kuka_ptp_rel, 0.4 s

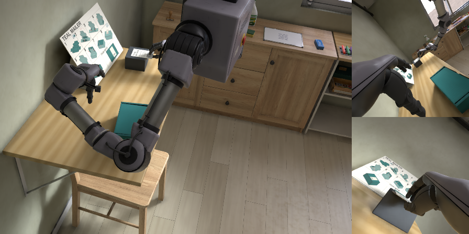R joints -15 30 62 -5 51 32, 418 -462 1061, 80 21 -56, 54 14 83, 10, tips 15 35 124, 22 59 125, 5 59 125, -11 40 66, -27 38 59. L joints 2 48 113 -80 77 120, 360 211 1303, 6 -33 -94, -17 93 -34, 96, tips 15 13 123, 26 -105 124, 5 -107 125, -11 -40 66, -27 -38 59. Torso joints 739. Base. Camera -234 1146 2133, 21 -72 -66, -93 -36 10

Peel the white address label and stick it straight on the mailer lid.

R: GRIP(0.0)
R: SET_thumb({thumb_x 0.1, thumb_y 5.0, thumb_z 0.1})
R: SET_index({index_x -1.1, index_y -6.1, index_z 0.2})
R: SET_middle({middle_x 0.0, middle_y -4.7, middle_z 0.1})
